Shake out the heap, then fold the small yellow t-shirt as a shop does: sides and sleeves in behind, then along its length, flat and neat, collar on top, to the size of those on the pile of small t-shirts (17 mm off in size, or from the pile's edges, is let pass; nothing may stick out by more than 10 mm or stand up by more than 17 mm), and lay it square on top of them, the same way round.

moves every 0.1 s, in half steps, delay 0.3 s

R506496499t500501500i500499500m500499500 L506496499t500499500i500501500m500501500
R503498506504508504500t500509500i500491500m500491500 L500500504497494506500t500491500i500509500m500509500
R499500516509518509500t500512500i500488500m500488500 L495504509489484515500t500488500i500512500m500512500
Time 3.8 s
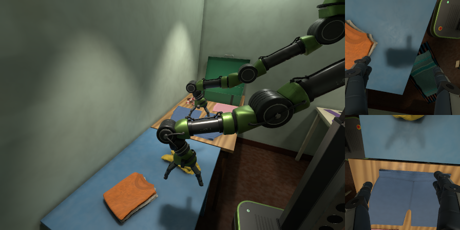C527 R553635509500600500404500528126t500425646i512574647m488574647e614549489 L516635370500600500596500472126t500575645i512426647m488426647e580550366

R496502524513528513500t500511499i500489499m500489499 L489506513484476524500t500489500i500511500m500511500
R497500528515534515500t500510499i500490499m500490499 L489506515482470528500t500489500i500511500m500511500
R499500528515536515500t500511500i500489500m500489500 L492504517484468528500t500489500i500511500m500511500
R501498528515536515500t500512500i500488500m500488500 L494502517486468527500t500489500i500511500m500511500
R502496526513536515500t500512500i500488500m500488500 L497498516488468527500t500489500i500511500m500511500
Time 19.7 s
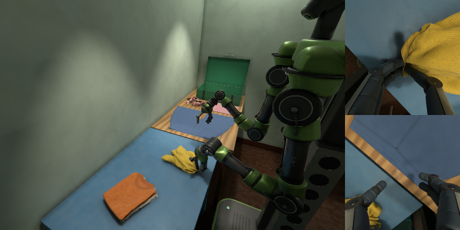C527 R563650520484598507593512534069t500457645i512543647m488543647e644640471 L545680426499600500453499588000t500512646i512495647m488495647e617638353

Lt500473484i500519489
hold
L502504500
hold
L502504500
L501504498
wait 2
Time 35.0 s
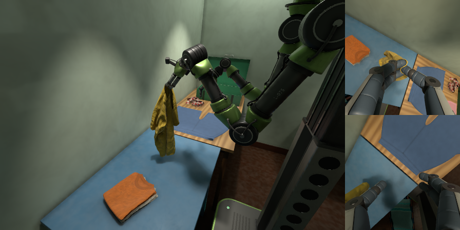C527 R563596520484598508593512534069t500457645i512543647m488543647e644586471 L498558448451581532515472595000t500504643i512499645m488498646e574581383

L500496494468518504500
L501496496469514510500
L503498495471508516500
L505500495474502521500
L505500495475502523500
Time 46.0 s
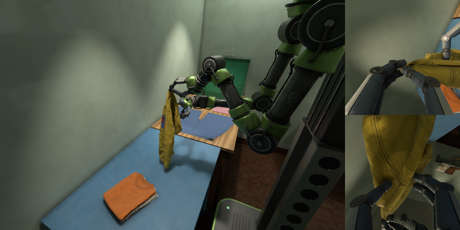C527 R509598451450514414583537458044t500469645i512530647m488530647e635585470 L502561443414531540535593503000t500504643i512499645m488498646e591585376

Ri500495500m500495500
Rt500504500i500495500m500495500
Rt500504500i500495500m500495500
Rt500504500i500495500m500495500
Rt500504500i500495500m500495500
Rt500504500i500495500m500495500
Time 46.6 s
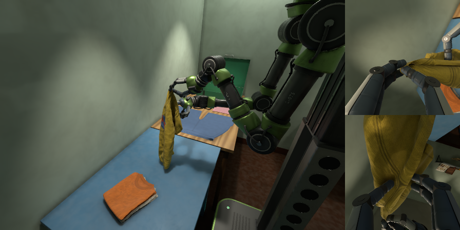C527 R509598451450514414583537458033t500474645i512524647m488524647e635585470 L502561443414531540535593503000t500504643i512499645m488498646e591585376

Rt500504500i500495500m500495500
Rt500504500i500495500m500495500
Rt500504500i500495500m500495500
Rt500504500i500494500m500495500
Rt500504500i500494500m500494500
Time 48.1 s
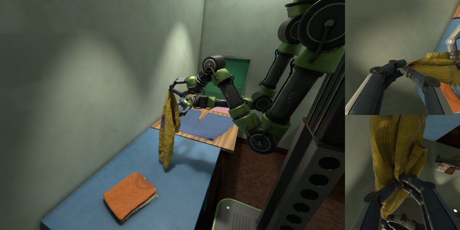C527 R509598451450514414583537458000t500490647i512504648m488505648e635585470 L502561443414531540535593503000t500504643i512499645m488498646e591585376

Rm500475486
Rt500529482
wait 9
R505494511508500500500
R508488523517498502500
R510480532521498503500
R510478532524498504500
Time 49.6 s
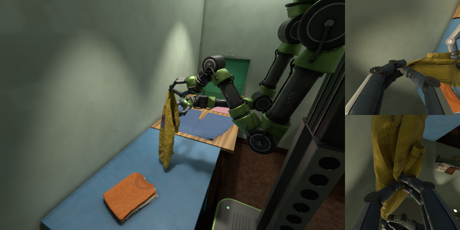C527 R509598451450514414583537458000t500492646i512502647m488504648e635585470 L502561443414531540535593503000t500504643i512499645m488498646e591585376

R510474532524498504500
R512474530524498504500
R511470528522498505500
R509470527524498504500
R509468527524498504500
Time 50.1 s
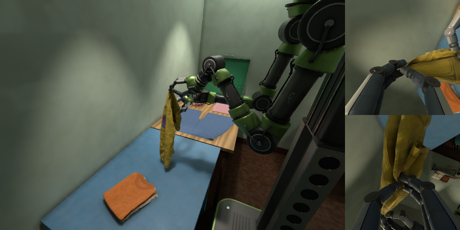C527 R511595458451526417582545465000t500492646i512502647m488504648e635585471 L502561443414531540535593503000t500504643i512499645m488498646e591585376

R508466525524498504500
R508464523524496504500
R507462521526496506500
R507460521528496505500
R507458521530498505500
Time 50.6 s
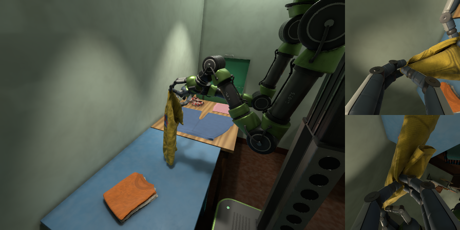C527 R513588464451539422581553475000t500492646i512502647m488504648e635585472 L502561443414531540535593503000t500504643i512499645m488498646e591585376

R505454519530498505500
R505450519530498505500
R504446517528498505500
R506446517528498505500
R504442516528496505500
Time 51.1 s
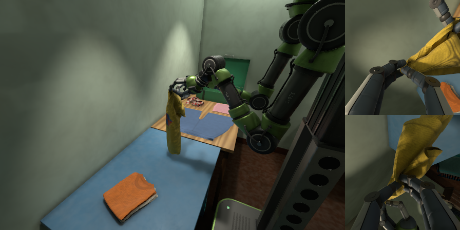C527 R514580469451553431580560489000t500492646i512501646m488504648e632585474 L502561443414531540535593503000t500504643i512499645m488498646e591585376

R504440516530496505500
R503438514530496505500
R503440512528498505500
R504458507
R503478503509500502500
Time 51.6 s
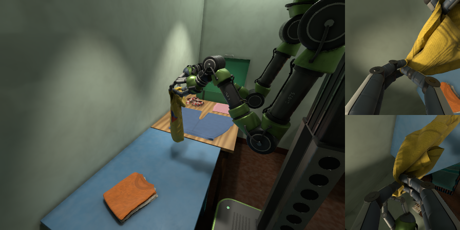C527 R514568474450565443577563504000t500492646i512501646m488504648e626583476 L502561443414531540535593503000t500504643i512499645m488498646e591585376

hold
hold
hold
hold
hold
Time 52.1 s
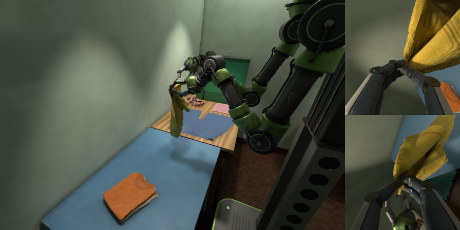C527 R514561476449571451576564513000t500492646i512501646m488504648e622582478 L502561443414531540535593503000t500504643i512499645m488498646e591585376

hold
hold
hold
hold
hold
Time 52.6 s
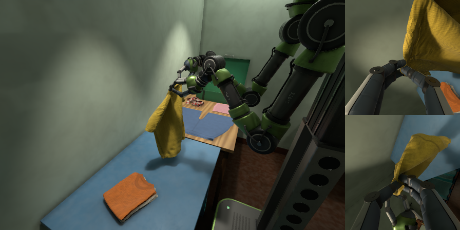C527 R514561476449571451576564513000t500492646i512501646m488504648e622582478 L502561443414531540535593503000t500504643i512499645m488498646e591585376

hold
R501490496 L506512507
R500480494 L508528515
R500474494 L512540522
R500474494500498502500 L514542521
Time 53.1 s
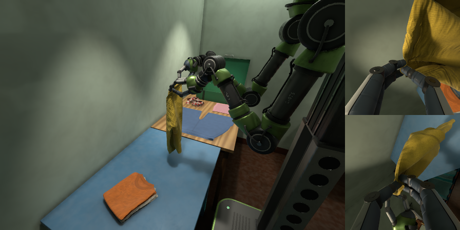C527 R514561476449571451576564513000t500492646i512501646m488504648e622582478 L502561443414531540535593503000t500504643i512499645m488498646e591585376

R500474494 L514542521
R500472492 L514542521
R498472492 L512542522
R498476492 L512538522
R500482494 L508526515
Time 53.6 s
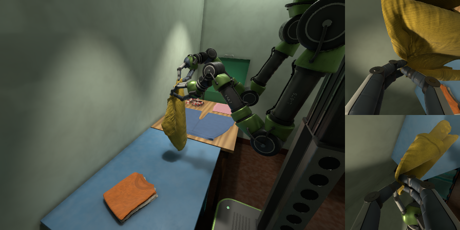C527 R514556475449571451575564514000t500492646i512501646m488504648e619581479 L504568447414531540535593503000t500504643i512499645m488498646e595586374

hold
hold
L503500497500502500500
hold
hold
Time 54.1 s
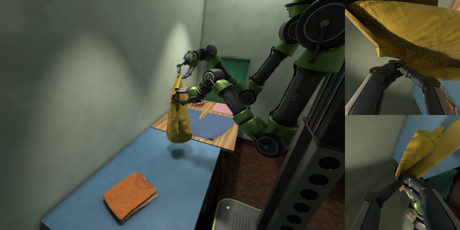C527 R513552473449571451575564514000t500492646i512501646m488504648e617580479 L506576451414531540535594503000t500504643i512499645m488498646e597586372

hold
hold
Lt500486492i500510494m500512493
Lt500506500i500490500m500492499
Lt500524503i500473502m500478501
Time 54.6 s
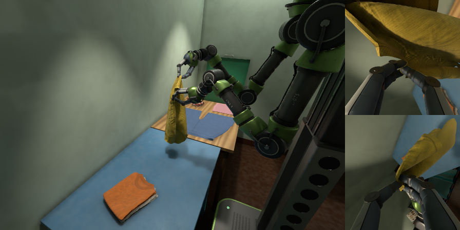C527 R513552473449571451575564514000t500492646i512501646m488504648e617580479 L506576451414531541535593503000t500504643i512499645m488498646e597586372

Lt500525503i500475502m500471501
Lt500524502i500477501
Lt500511500i500489500m500488500
Lt500504500m500496500
Li500499500
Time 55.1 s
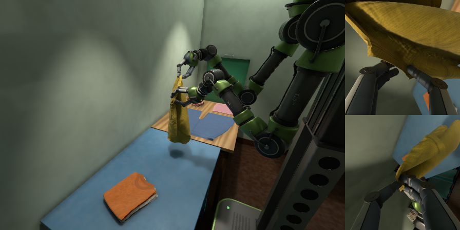C527 R513552474449571451575564514000t500492646i512501646m488504648e617580479 L506576451414531541535593503025t500522645i512480647m488480647e597586372

hold
hold
hold
hold
hold
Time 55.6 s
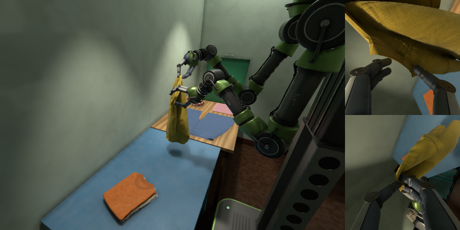C527 R513552474449571451575564514000t500492646i512501646m488504648e617580479 L506576451414531541535593503046t500532645i512469647m488469647e597586372

hold
hold
hold
hold
hold
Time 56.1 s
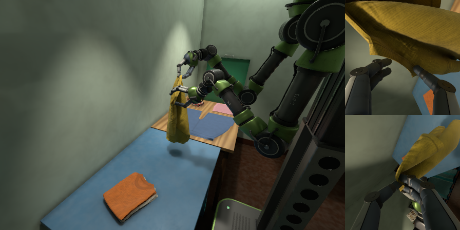C527 R513552474449571451575564514000t500492646i512501646m488504648e617580479 L506576451414531541535593503046t500532645i512469647m488469647e597586372

hold
hold
hold
hold
hold
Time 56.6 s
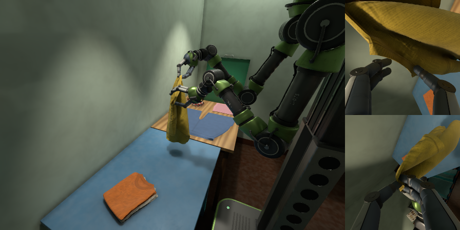C527 R513552474449571451575564514000t500492646i512501646m488504648e617580479 L506576451414531541535593503046t500532645i512469647m488469647e597586372

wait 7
L513498478508492492500
L523500459516486483500
L529500445521480476500
L529500443523480476500
L522500449523480476500
L514502457522480474500
L504500468522480472500
L498502474521478470500
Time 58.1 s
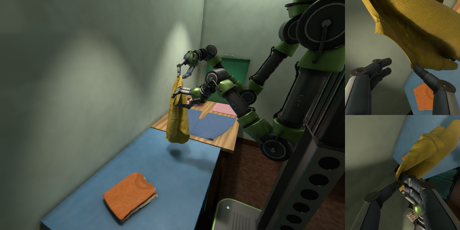C527 R514552473449571451575564514000t500492646i512501646m488504648e617580479 L510576443415537536545588517046t500532645i512469647m488469647e601586368

L495502479521478470500
L495504479521476470500
L495506479521476470500
L495508479521476470500
L493508481521478470500
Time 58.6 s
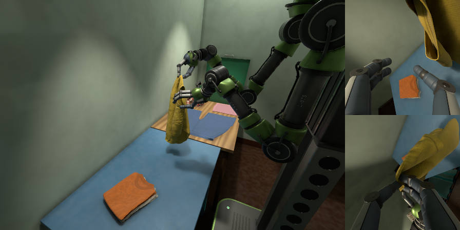C527 R513552474449571451575564514000t500492646i512501646m488504648e617580479 L511577435419550530558571539046t500532645i512469647m488469647e601586367

L494508483521478470500
L494508485521476470500
L494510485521476470500
L495510487521476470500
L495510489521478470500
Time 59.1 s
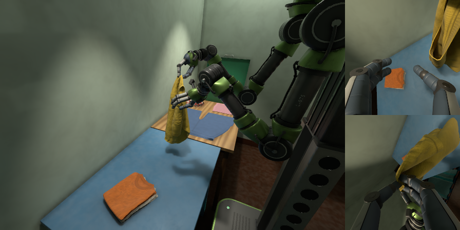C527 R514552473449571451575564514000t500492646i512501646m488504648e617580479 L509579431427564526564549560046t500532645i512469647m488469647e598586369

L496510493521478470500
L496510493521478470500
L497510495521478468500
L497510495520478466500
L497510497520478466500
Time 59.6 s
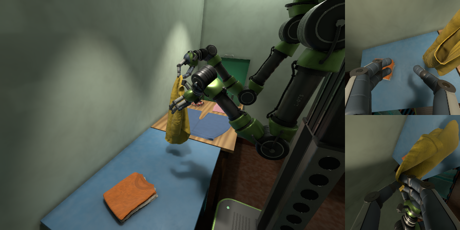C527 R513552473449571451575564514000t500492646i512501646m488504648e617580479 L508582428439576525560523577046t500532645i512469647m488469647e594586370

L497512497520478466500
L497512497520478466500
L497512497520480466500
L497512497520480466500
L497514497520480466500
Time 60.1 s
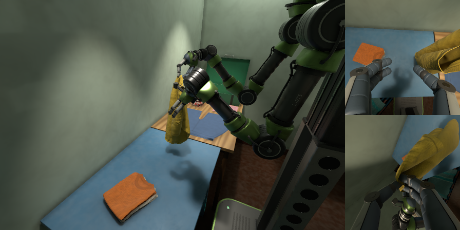C527 R513552473449571451575564514000t500492646i512501646m488504648e617580479 L507585428456585528548496588046t500532645i512469647m488469647e591586371

L497514497520478466500
L497514497520478466500
L497516497520480466500
L497516497520480466500
L495516497520480466500
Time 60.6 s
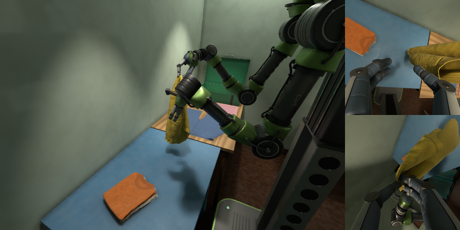C527 R513552473449571451575564514000t500492646i512501646m488504648e617580479 L506588427474590536529471591046t500532645i512469647m488469647e588585371

L496516499520478466500
L498516499520478466500
L498516499519480468500
L500512498513486478500
hold
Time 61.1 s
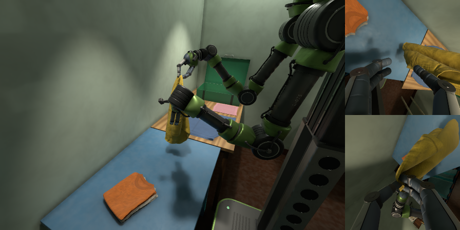C527 R513552473449571451575564514000t500492646i512501646m488504648e617580479 L505592427492588548504453588046t500532645i512469647m488469647e587585370

hold
hold
hold
hold
hold
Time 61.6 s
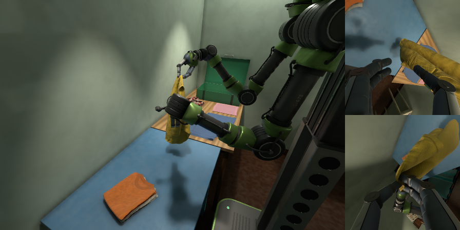C527 R513552473449571451575564514000t500492646i512501646m488504648e617580479 L505594427500584555488446583046t500532645i512469647m488469647e588585369

L502498501
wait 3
L507502502508494490500
L510506506515486480500
L514510507522480472500
L514512507522478472500
L514512507522478472500
